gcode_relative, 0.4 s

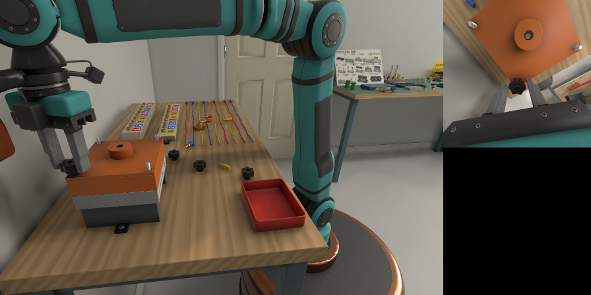R 584 419 144, 0 0 -100, -100 10 0, 40. Camera 273 731 349, 14 -88 -45, -99 -15 -1

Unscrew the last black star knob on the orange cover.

G91 G1 X-0.4 Y-0.1 Z0.4 A0.2 B0.1 C1.9 S0.3
